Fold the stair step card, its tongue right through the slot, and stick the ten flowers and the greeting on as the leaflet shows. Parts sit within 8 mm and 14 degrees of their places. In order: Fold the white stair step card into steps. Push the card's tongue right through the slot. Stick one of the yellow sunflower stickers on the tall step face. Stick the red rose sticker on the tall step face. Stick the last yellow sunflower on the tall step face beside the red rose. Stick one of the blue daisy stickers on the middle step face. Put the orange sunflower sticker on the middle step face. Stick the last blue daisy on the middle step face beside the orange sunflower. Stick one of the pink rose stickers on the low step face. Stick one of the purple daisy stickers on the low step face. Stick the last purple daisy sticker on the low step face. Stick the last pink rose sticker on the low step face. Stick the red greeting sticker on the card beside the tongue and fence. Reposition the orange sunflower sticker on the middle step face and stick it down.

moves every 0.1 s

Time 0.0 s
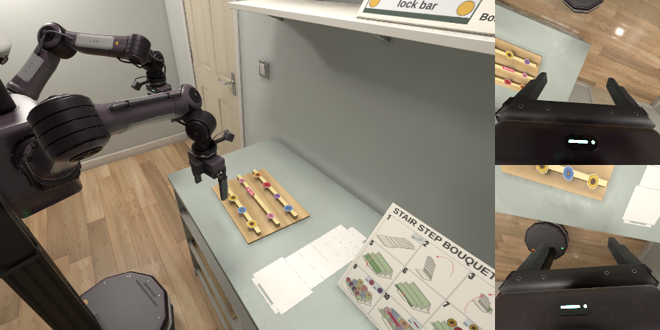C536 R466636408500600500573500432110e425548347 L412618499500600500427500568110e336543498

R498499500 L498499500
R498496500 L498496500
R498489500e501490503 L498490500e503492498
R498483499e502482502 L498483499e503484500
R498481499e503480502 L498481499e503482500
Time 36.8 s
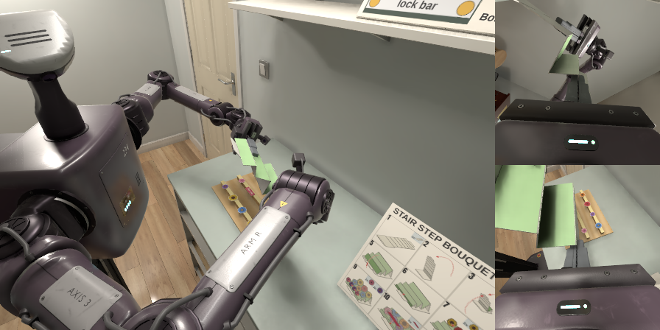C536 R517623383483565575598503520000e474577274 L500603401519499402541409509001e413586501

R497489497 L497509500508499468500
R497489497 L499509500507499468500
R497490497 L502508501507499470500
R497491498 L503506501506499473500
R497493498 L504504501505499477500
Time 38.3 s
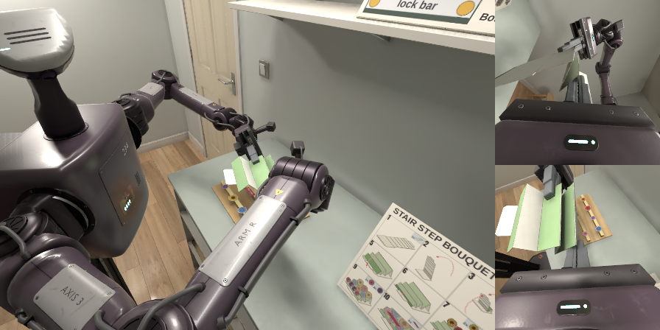C536 R516616382483564575598503519000e474574274 L502608401519500402464407493001e416585501

hold
hold
hold
L497500513
L493501531500500499510
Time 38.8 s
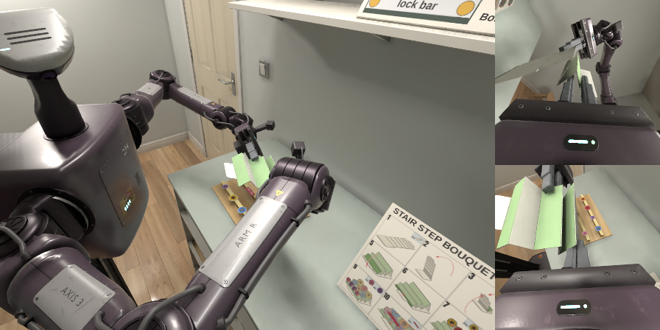C536 R516616382484564575598503519000e474574274 L501609405520500402464407493019e414585501

L495513534502500489500
L501531524505500477500
L505541512506500471500
L508544504506500468500
L508545501506500467500
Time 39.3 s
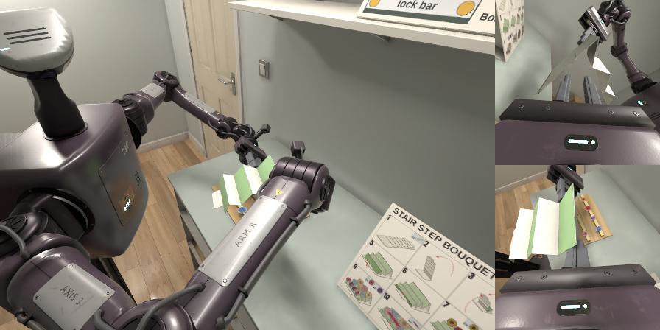C536 R516616382483564575598503520000e474574274 L503628415520500402426435485023e416587501

L506545502507500467500
L506544503507500467500e534510492
L506543502506500467500e537513490
L507538495505500472500
L508530485504500478500
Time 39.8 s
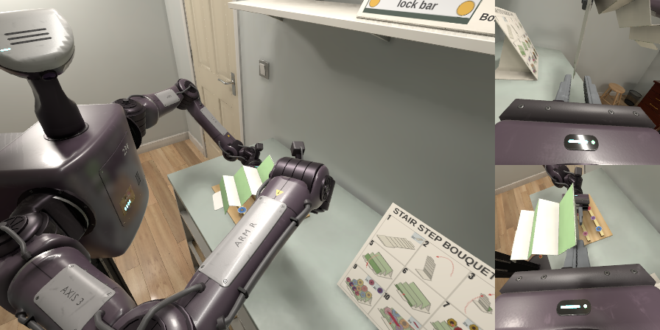C536 R516616382483564575598503520000e473574274 L508651415519499402402489481023e434593496

L507517476503499486500
L505506470502499495478
L502500477
L500499491500500500500
hold
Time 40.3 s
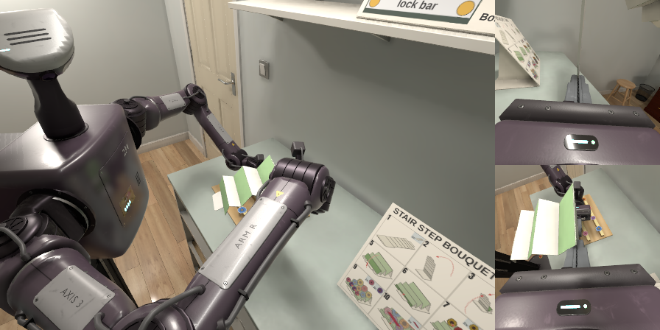C536 R516616382483564575598503520000e473574273 L510654405519500402402498481001e442597493

L499499500
hold
hold
L498499499499500506500
L497499499498500513500
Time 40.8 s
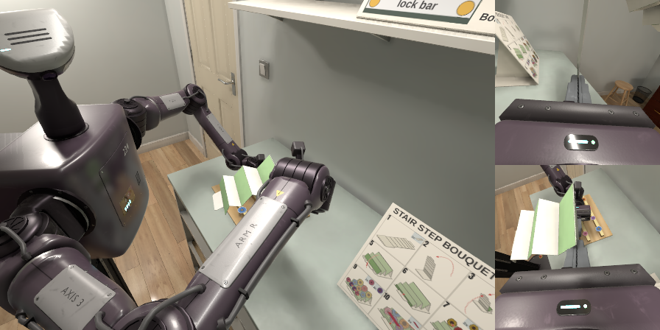C536 R516616382483564575598503520000e473574274 L510654406519500402402491481001e441597493

L496498499497500519500
L495498498495500524500
L495497498494500529500
L495496498494500533500
L495495498493500536500
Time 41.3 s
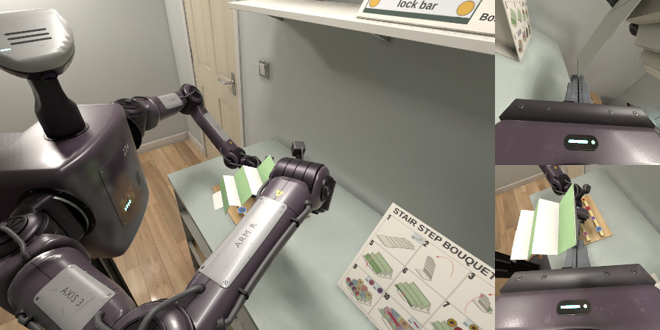C536 R516616382483564575598503520000e473574273 L508653405519500402421440484001e438597494

L495495498493500536500
L495494498493500536500
L496494499493500536500e497498502
L497493499493500536500
L498493498493500536500
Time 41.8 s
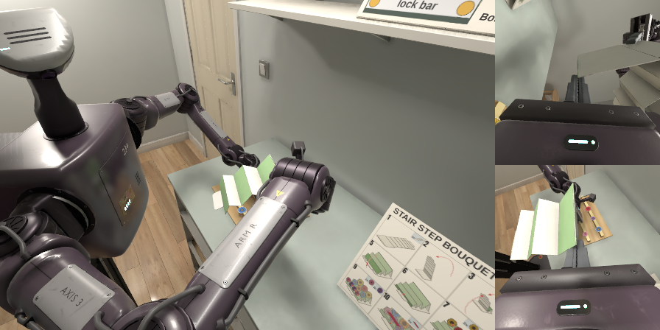C536 R516616382483564575598503520000e473574273 L506651405519500402479402496001e434597496

L498493498493500536500
L499493499493500536500
L499493499493500536500
L500493499493500535500
L501494499494500531500
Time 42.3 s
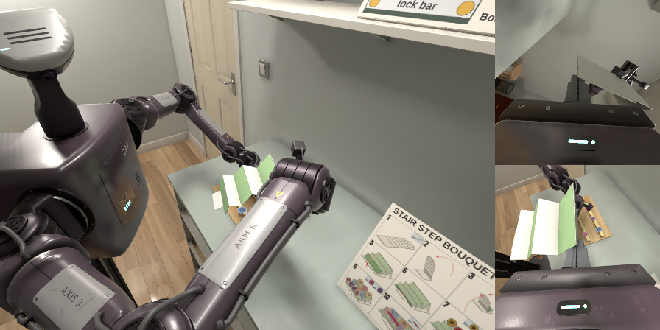C536 R516615382483563575598503520000e473574273 L506648405519500402545411509001e431597497

L501495499495500526500
L500495499496500520500
L500496498497500515500
L500497498498500508500
L500498499499499503500
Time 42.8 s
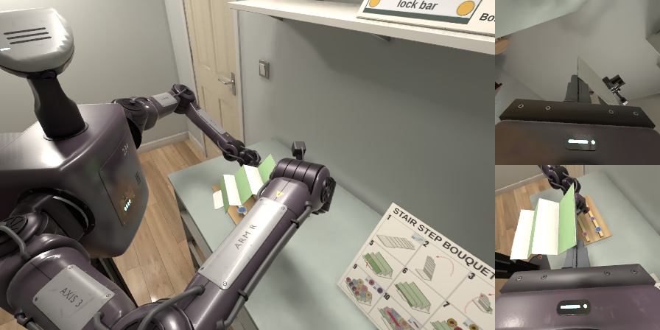C536 R516615382483563575598503519000e473574273 L507647405519500402569429513001e430598497

hold
hold
L500498499500500499511
hold
hold
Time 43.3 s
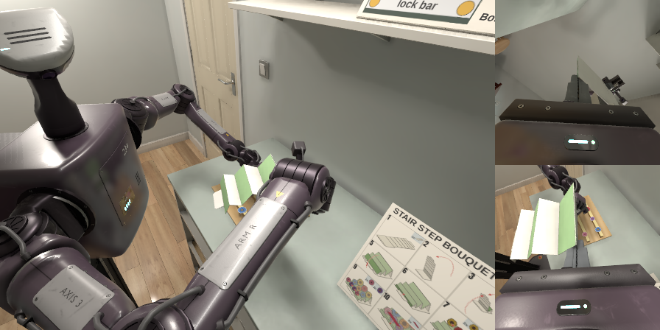C536 R516615382484563576598503519000e473574273 L507646405519500402569429513003e430598497

hold
hold
L499500499
L498500502
L496500516
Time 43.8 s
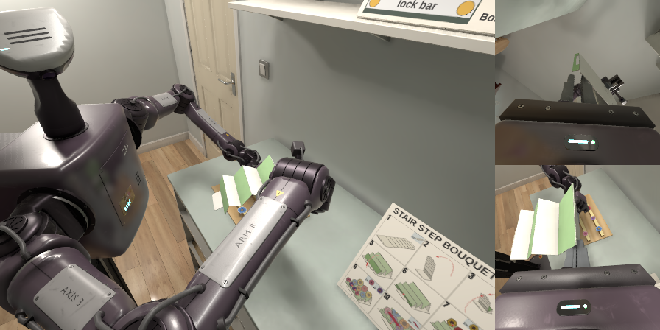C536 R516616382483564575598503520000e473574274 L507646406519500402569429514012e430598497

L493501530501500502532
L493503531503500508500
R498502498500500501500 L494505525505501513500
R500517490500502505500 L497507516506502517500
R502533481499504509500 L499508508507503520500
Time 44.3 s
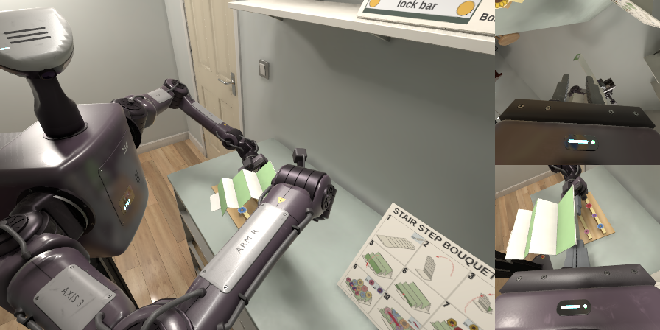C536 R516621380481564575598508518000e473576273 L504649420516511402583445508037e424593499

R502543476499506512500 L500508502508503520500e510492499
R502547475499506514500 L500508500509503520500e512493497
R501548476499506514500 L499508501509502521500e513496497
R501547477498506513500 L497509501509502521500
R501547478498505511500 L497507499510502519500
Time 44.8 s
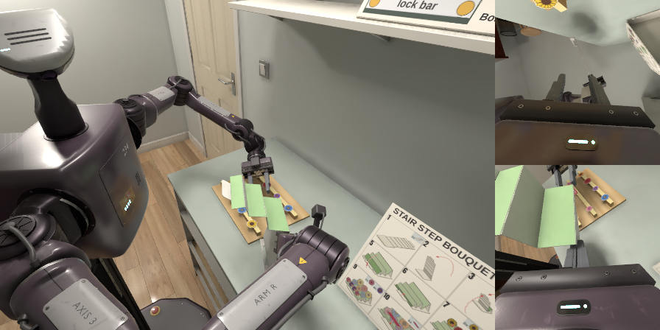C536 R518647367474560576594533506000e472587271 L504654421504531405598481498044e429590498

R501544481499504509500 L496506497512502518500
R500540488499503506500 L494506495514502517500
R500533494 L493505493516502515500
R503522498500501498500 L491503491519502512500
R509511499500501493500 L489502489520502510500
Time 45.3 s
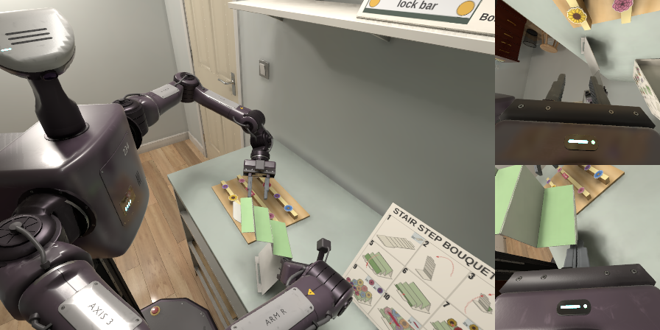C536 R520665363474559576593538502000e473595273 L501657418489557418599512494044e437586496

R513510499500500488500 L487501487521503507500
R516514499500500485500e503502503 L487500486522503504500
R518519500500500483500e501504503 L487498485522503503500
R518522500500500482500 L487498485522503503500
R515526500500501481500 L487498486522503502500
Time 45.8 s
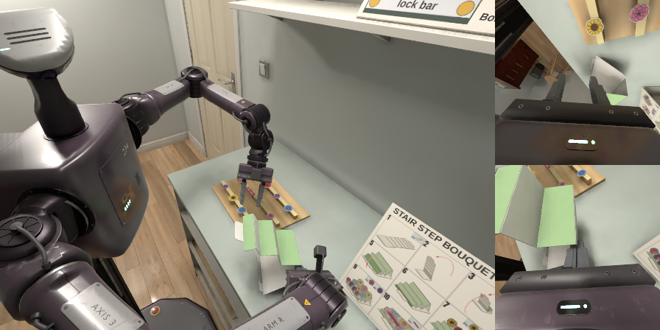C536 R530675363492564577600509503000e473597274 L494657411480584449598522496044e448580490

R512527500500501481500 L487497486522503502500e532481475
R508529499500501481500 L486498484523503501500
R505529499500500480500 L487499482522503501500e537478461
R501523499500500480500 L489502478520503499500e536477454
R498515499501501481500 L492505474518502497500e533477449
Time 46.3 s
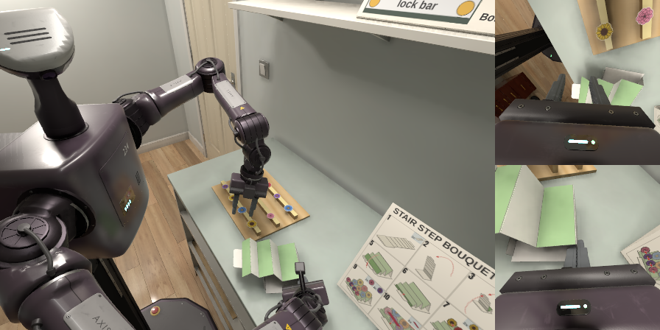C536 R533690363516561577596472503000e469606271 L489658400478597488597523501044e466569473

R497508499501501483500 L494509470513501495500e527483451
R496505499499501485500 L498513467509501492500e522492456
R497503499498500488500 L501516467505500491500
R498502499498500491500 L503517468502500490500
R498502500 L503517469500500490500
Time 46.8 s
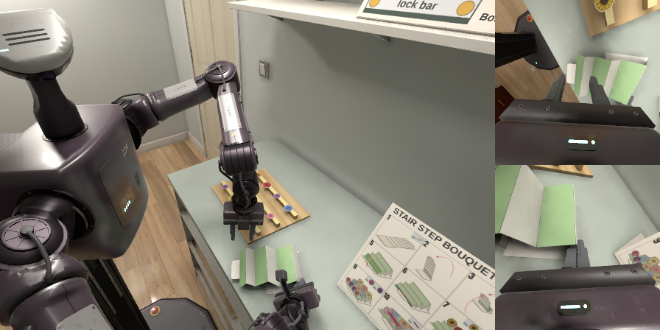C536 R532691363530554578587450501000e464610267 L489666382493600501600507502044e477566449

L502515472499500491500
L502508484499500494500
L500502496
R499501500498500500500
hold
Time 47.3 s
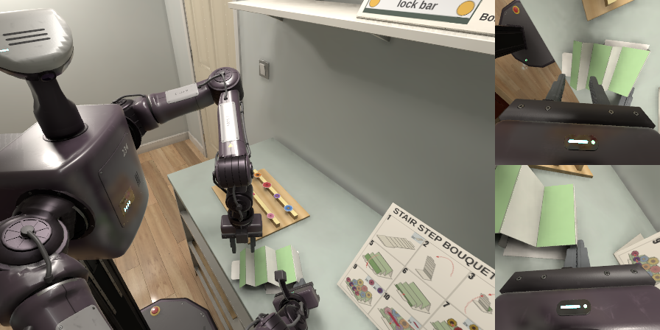C536 R532691363530554578586450501000e463610267 L490669376500600500600500503044e480568442

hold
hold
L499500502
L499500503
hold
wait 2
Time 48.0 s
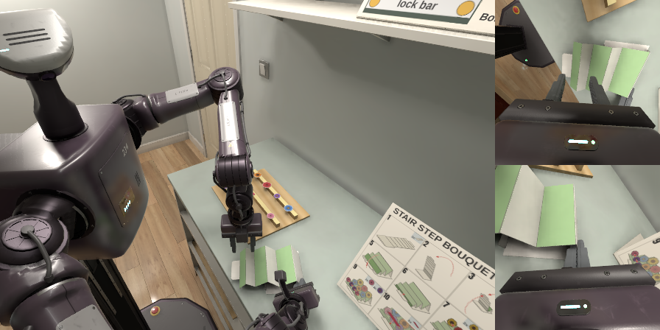C536 R532691363530554578586450501000e463610267 L490669377500600500600500502044e480568443

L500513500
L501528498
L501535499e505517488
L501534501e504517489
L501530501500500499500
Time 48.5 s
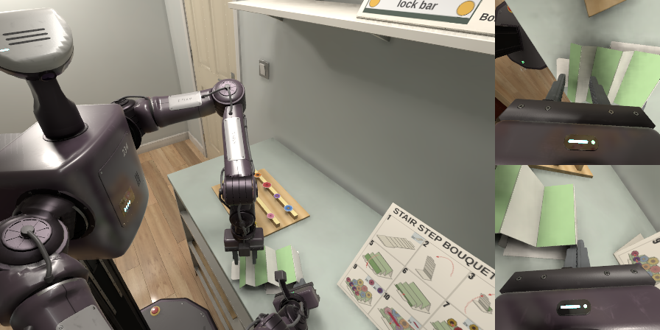C536 R532691363530554578586450501000e463610267 L491685376500600500600500502044e482576439

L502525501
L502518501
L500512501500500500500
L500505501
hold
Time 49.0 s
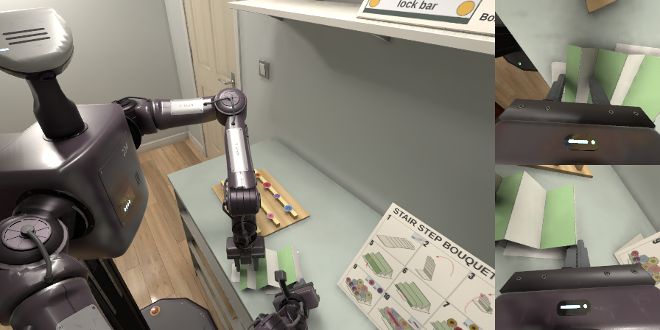C536 R532691363530554578586450501000e463610267 L492693376500600500600500502044e483582437

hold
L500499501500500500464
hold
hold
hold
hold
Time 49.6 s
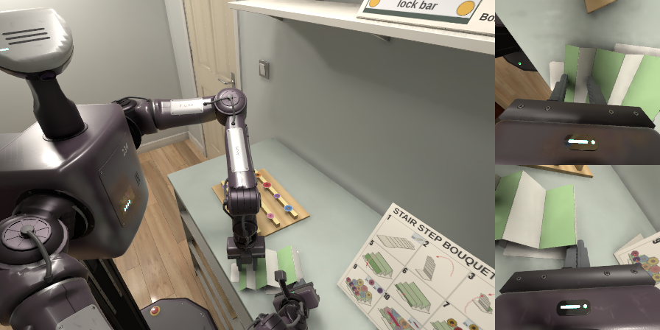C536 R532691363530554578586450501000e463610267 L492692376500600500600500502028e483581437

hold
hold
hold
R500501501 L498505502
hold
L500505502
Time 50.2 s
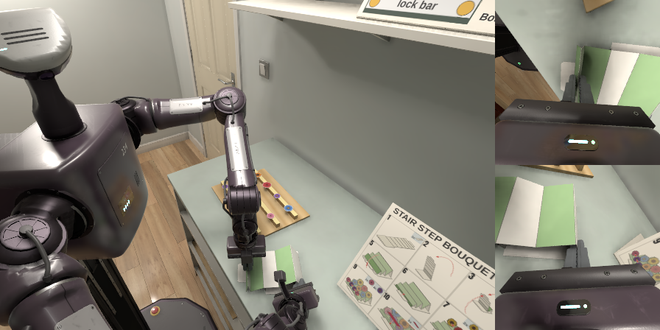C536 R532691363530554578586450502000e463610267 L492691376500600500600500502007e483581437

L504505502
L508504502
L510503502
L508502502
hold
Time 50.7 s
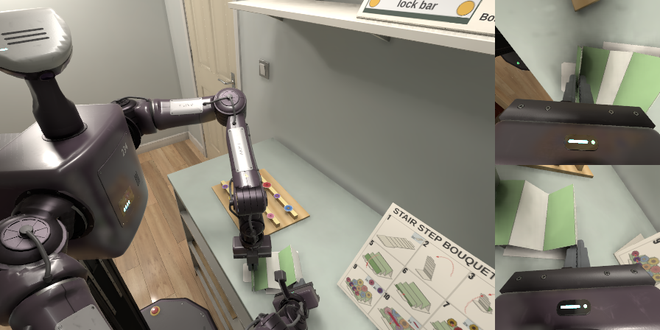C536 R532691363530554578586450502000e463610267 L496692376500600500600500502006e483581436

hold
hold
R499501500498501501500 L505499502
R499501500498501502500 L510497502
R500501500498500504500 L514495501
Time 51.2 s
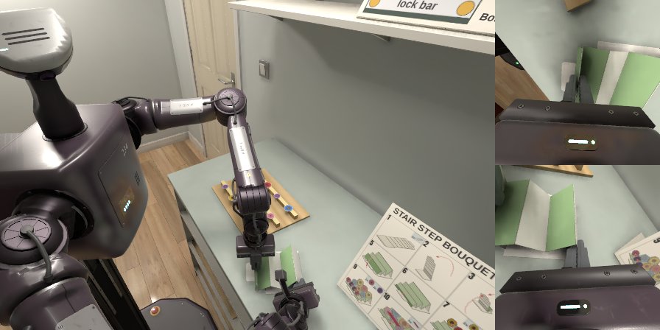C536 R532691363529555578587451501000e463610267 L499691376500600500600500502006e483581436

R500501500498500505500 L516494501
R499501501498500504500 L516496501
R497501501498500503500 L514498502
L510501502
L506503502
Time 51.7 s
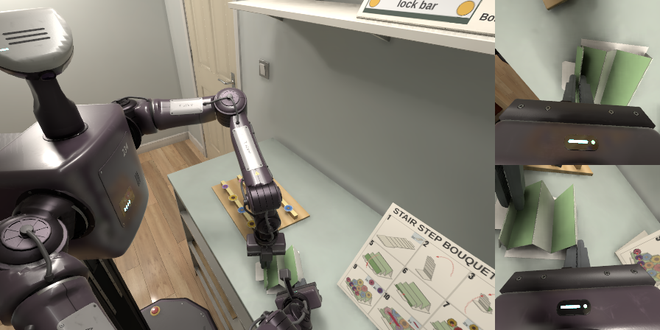C536 R533691362527556578589455501000e464609267 L507690376499600500600501502006e483581435

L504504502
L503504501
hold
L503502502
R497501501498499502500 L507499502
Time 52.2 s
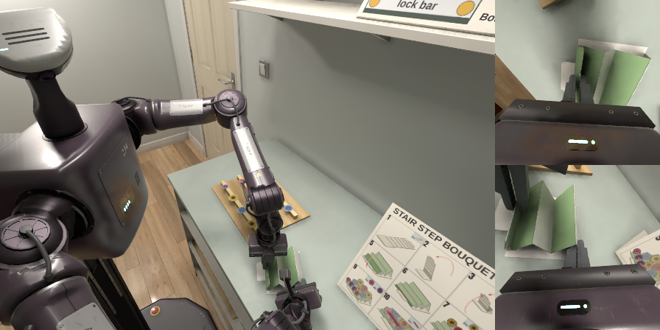C536 R533691362527556578590455501000e464609268 L508691376499600500600501502006e483581434

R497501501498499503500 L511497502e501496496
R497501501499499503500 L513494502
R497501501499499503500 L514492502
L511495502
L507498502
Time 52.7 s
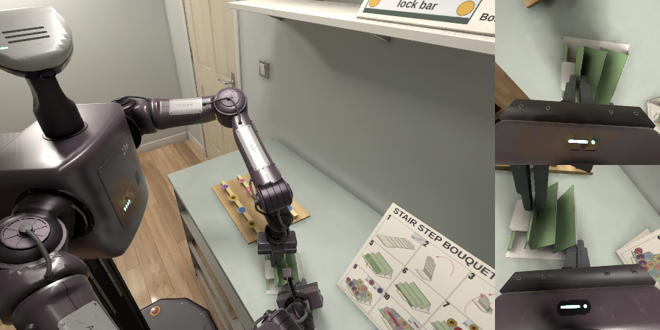C536 R533691362525557578591459501000e465609268 L514688376499600500600501502006e483579432

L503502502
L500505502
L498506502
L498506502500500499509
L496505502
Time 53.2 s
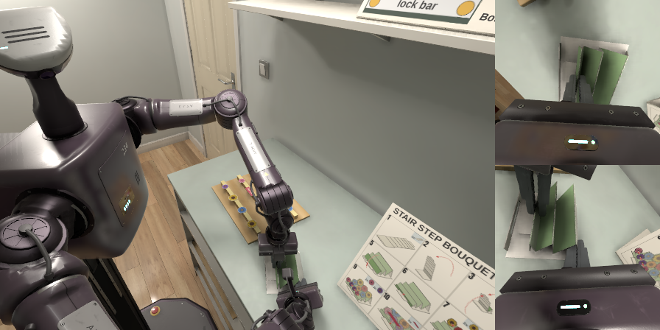C536 R533691362525557578591458501000e465609268 L515690376501600500600499502006e483581432

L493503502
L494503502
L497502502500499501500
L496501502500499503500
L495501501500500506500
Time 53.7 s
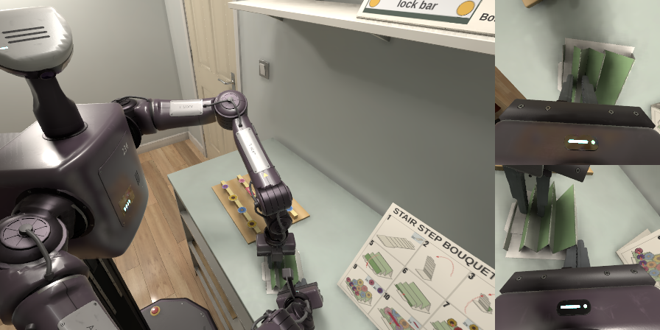C536 R533691363525557578591459501000e465609268 L513691377497600500600503503015e483581432

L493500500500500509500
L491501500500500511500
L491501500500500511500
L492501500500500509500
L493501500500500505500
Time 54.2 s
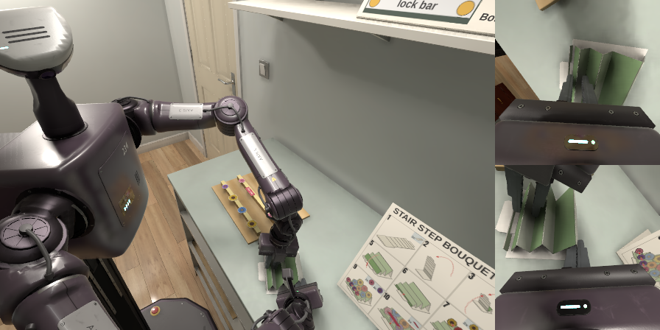C536 R533691363525557578591459501000e465608268 L510691377481598500598519503015e483584427

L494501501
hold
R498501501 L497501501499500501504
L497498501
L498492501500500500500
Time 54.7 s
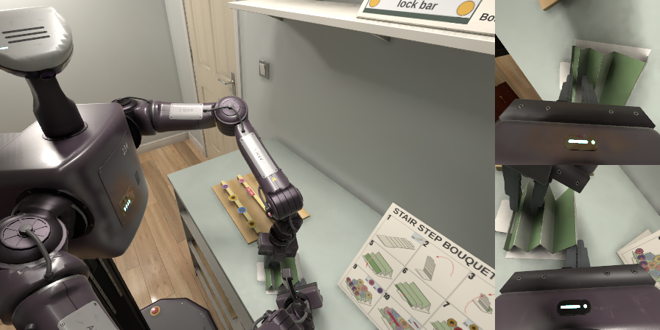C536 R533691363525557578591459501000e465608268 L509690377479598500598521503015e483584428

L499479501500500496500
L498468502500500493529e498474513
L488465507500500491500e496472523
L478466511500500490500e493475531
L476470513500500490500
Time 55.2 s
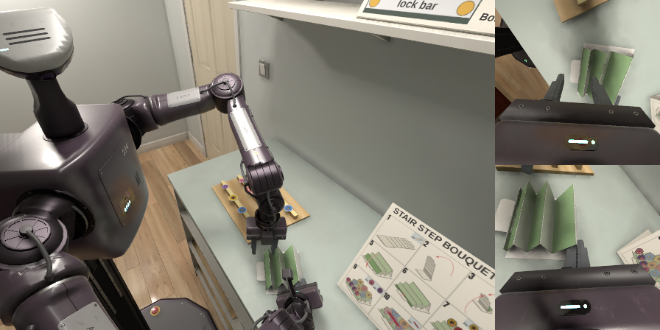C536 R533691363525557578591459501000e465609268 L503674380495600500600505503048e481572439

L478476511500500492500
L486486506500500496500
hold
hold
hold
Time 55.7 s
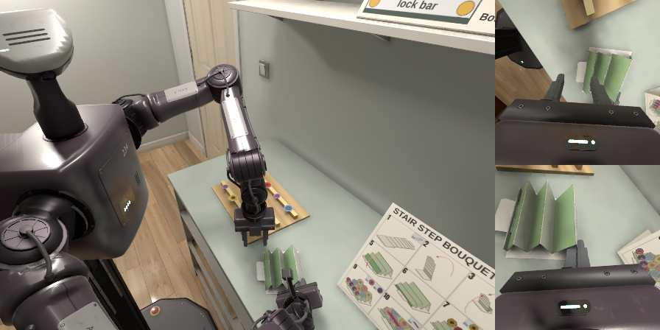C536 R533691363525557578591459501000e465609268 L499669382500600500600500503048e479567445

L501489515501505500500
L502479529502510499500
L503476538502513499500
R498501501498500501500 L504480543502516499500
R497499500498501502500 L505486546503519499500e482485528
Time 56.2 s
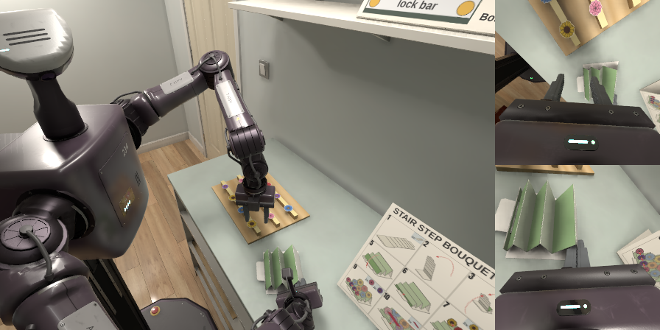C536 R533691363524558578591459501000e465609268 L501659399502600503598498479048e472560457

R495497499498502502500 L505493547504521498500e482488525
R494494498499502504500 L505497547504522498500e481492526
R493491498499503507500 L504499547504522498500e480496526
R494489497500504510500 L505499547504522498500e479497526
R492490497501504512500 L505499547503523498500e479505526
